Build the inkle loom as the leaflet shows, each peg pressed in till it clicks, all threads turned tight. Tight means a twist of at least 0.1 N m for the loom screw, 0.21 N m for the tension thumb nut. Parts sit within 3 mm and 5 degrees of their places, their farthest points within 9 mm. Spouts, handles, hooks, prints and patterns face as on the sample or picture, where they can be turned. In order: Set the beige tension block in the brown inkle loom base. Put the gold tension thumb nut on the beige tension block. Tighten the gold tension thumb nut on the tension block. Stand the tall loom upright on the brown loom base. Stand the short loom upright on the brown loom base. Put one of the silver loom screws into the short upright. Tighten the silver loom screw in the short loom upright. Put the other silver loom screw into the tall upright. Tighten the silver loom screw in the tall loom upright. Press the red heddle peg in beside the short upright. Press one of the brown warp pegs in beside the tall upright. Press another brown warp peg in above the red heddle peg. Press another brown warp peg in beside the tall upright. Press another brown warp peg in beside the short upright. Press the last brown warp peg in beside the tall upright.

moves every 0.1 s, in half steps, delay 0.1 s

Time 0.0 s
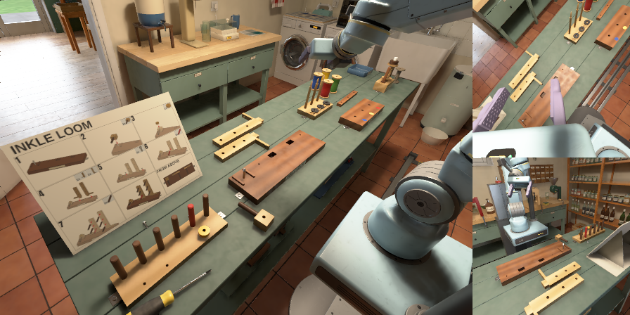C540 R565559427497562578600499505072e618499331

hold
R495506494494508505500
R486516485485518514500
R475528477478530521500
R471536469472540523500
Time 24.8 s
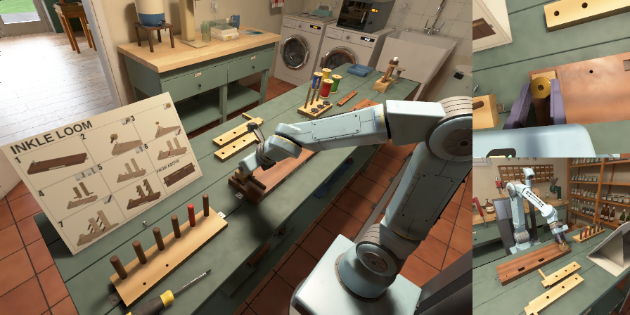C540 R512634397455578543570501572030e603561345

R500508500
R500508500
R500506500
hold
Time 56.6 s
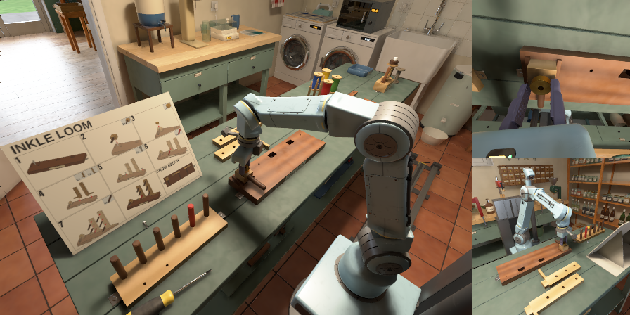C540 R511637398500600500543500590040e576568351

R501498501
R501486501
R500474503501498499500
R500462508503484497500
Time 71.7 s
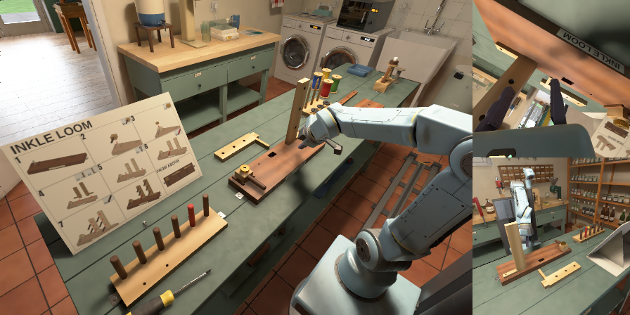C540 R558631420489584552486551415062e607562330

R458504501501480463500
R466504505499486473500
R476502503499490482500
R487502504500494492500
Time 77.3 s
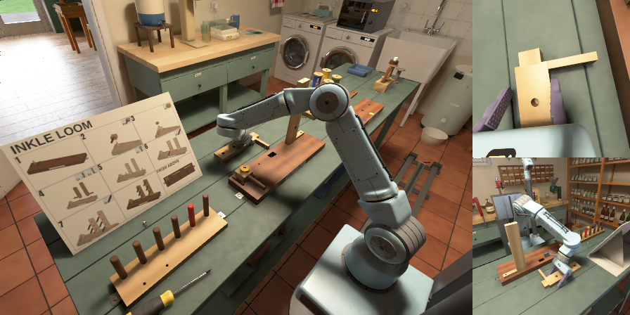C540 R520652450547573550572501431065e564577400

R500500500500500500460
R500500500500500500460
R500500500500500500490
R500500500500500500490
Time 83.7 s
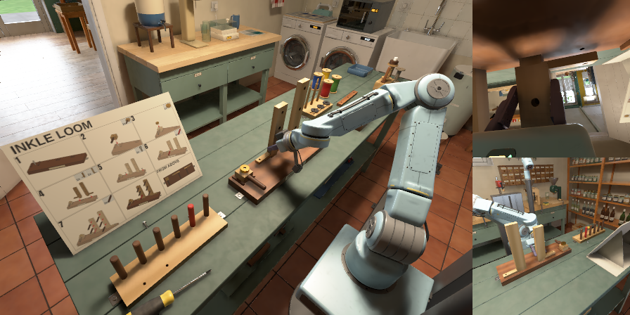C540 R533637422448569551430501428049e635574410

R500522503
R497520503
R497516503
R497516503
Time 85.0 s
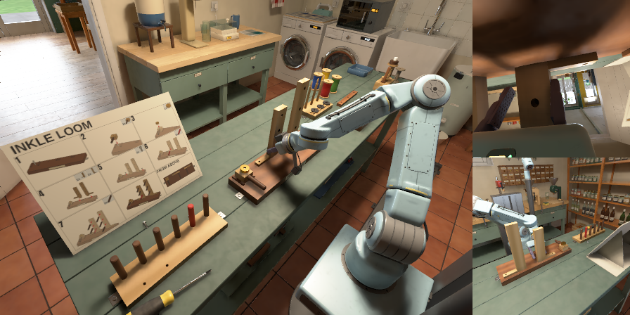C540 R533639422449570550430500428062e635575411

R521468472501498499500
R527462453503488489500
R526464440506478478500
R518472434508468471500
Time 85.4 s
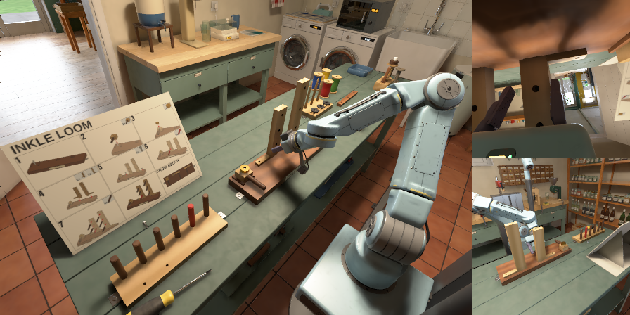C540 R538632415450572548435505424062e640568402

R509482434508462465500e495478472
R498486433507458463500
R488488432508456465500
R475492436507454466500
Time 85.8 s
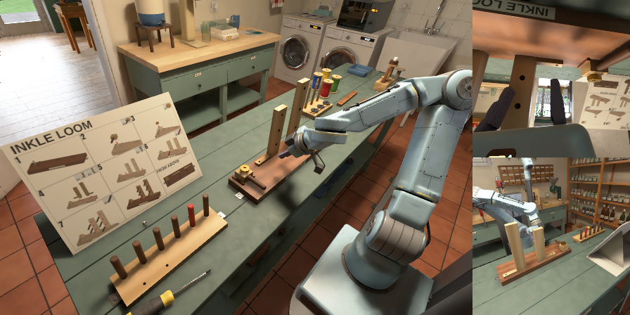C540 R539627400456581539462523410062e637564396

R464494438505454468500
R451496445504452469500
R444498449502452470500e416492507
R432500454501452472500e406498511
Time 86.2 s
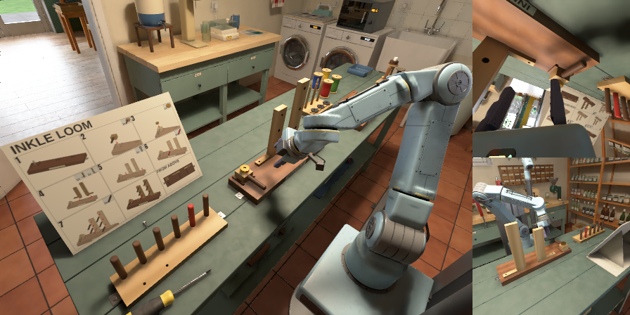C540 R530626387465589529502532405062e621560396

R426500462499452476500
R426502468499456479500
R436504475499462484500
R452504484499472490500
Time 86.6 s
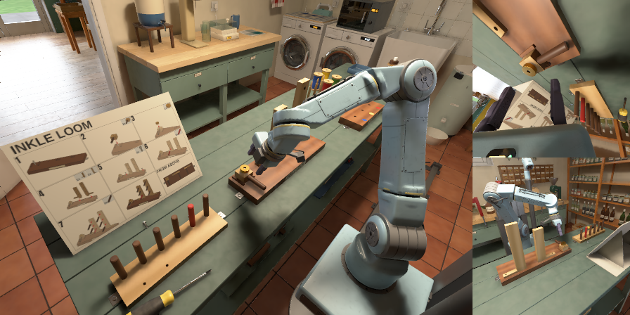C540 R515627379473595518539528412062e601562398

R468502492499482493500
R485500495500492497500
R496500498
R500500500
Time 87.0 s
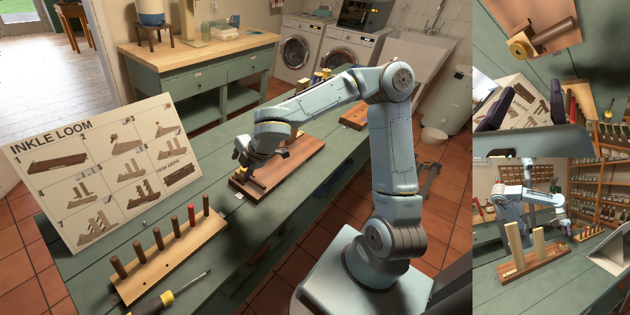C540 R509627377476596515550526417062e596563398

R500500500500500500500
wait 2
R500498500
Re503512500
Re504520496
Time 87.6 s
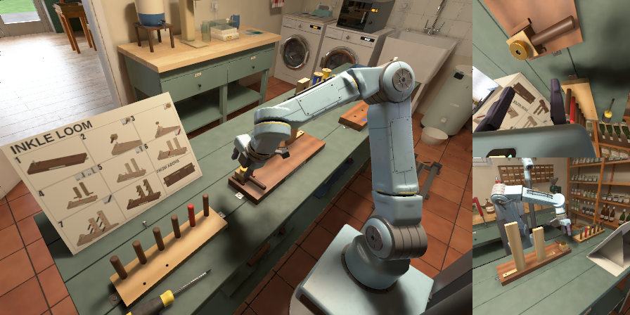C540 R509627377476596515550526417062e596564398

Re506524492
Re507524488
Re507528488
Re507528488
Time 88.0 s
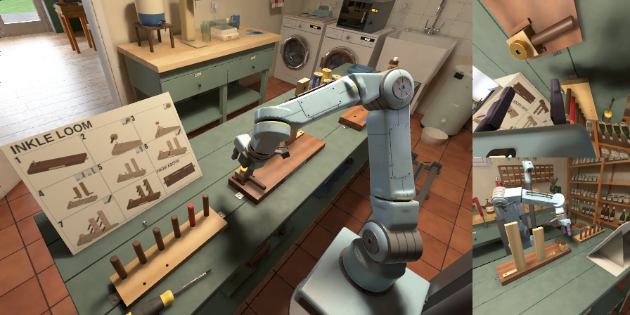C540 R509627377475596515550526417062e598569396

Re506528489
Re503526489
Re503524489
R500502500e503518492
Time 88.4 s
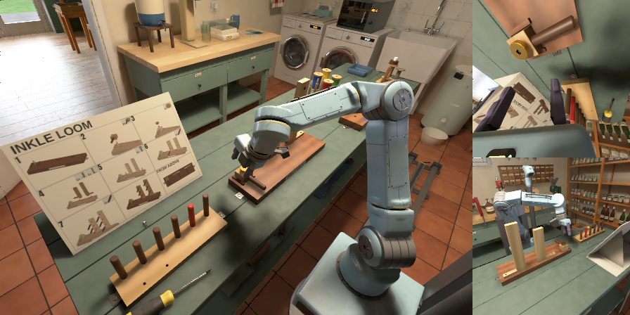C540 R509627377475596515550526417062e599575394

Re502512496
hold
hold
hold
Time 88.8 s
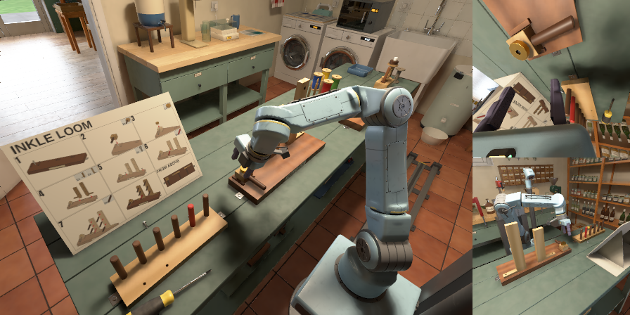C540 R509627377475596515550526417062e599576393

hold
R485504495500492497500
R469504491499482493500
R455506487497474491500
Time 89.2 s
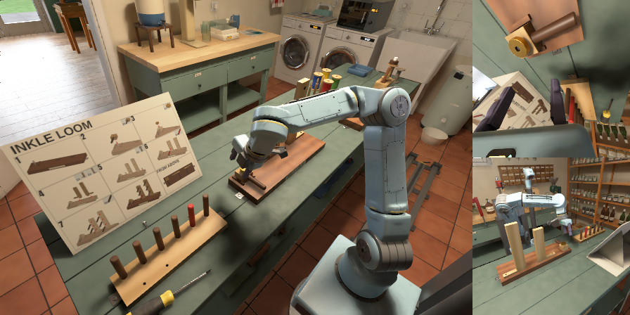C540 R506627376477596513556524421062e595577394

R444506484498468489500
R427510481496458487500
R420514476495452486500e399544507
R420518476492448486500
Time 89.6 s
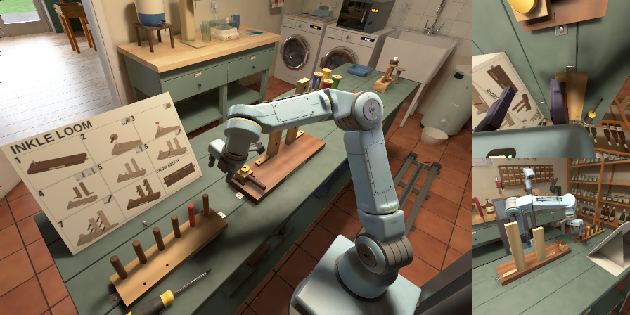C540 R492629372484599504578516440062e577584395

R423520473491446487500
R436520475490448490500
R443524474488446490460
R454528474486446491460
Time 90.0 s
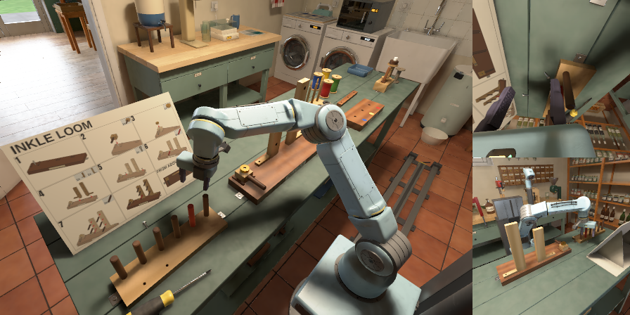C540 R477634367494599492597504475060e558594392

R464532476488450493460e444546495
R475538479490460495467
R483540485493472498500
R493532490496486501500
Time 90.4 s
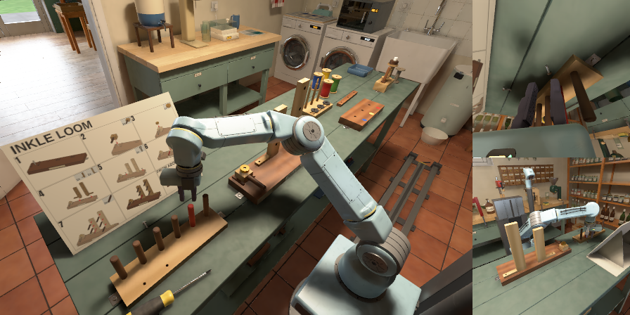C540 R471642362501599484600500506016e548602392

R497524494
R500516497
R500512497
R500506500
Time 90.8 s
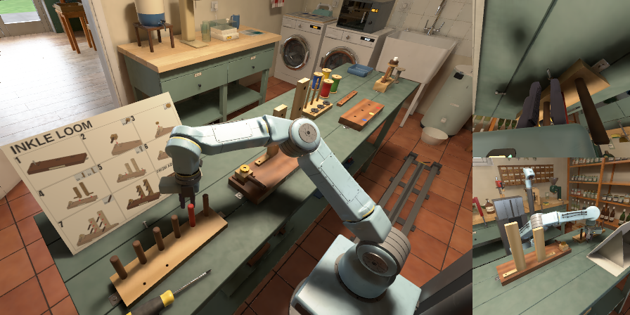C540 R470646362501599483600500507016e547604393

hold
hold
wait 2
R503518497499500499500
R504536496499502499500
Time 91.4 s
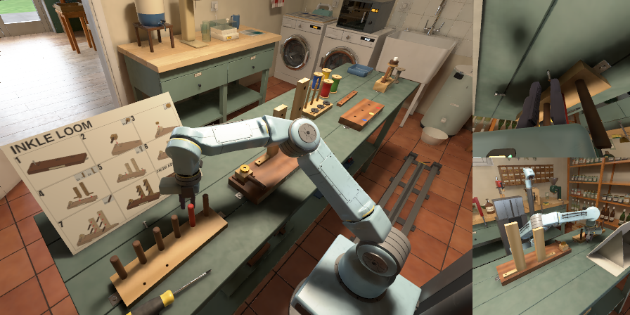C540 R470647361501599483600500507016e547605394

R500534497
R496520496
R494512497
hold
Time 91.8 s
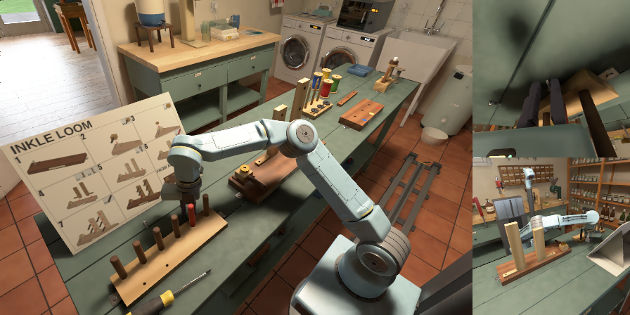C540 R470653361501598482600500506016e546607395

hold
R500500500500500500483
hold
hold
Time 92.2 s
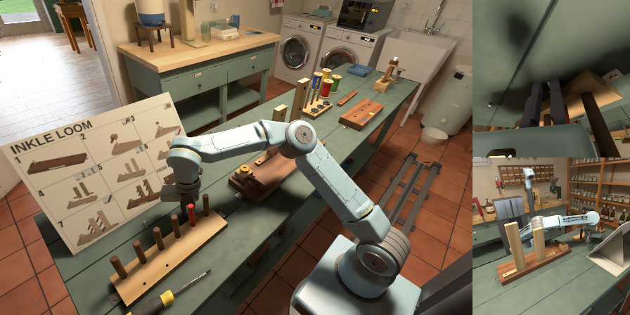C540 R470653361501598482600500506004e546607395

hold
hold
hold
hold
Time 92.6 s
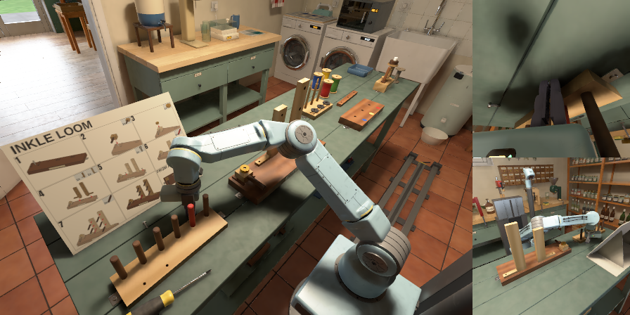C540 R470653361501598482600500506003e546607395

hold
R500492500
R501482501500498500500
R503466509500486500500e503490492
R509452519503474500500e506484489
R526440528503460500500
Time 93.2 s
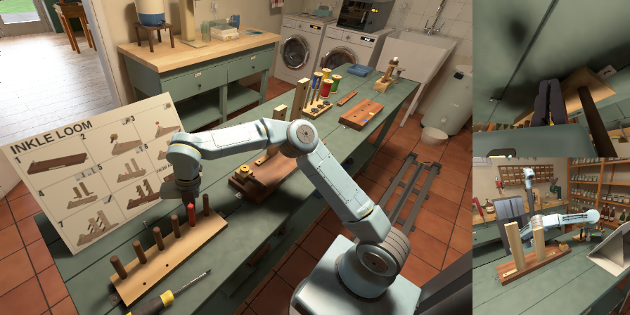C540 R470648362502598483599500513003e547605393

R549434531501448501500
R577444521500444500500
R602456503501444499500e579452522
R612488485501448499500e581464534
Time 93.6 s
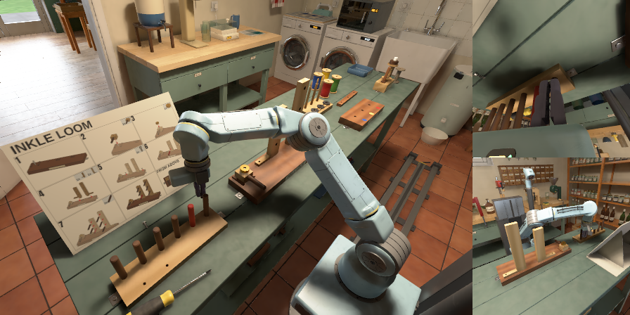C540 R484635367507599486587500549003e560594395

R608524475499452499500
R597556469497458497500
R583572469497462497500
R557572476499472499500e513526537
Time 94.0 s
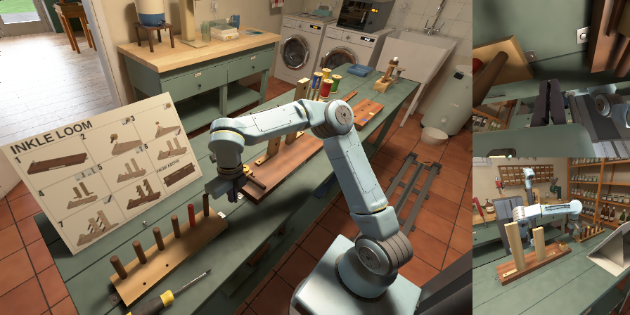C540 R506642361512599490565500576003e573593404

R533560485499484499500
R513536493499492499500
hold
hold
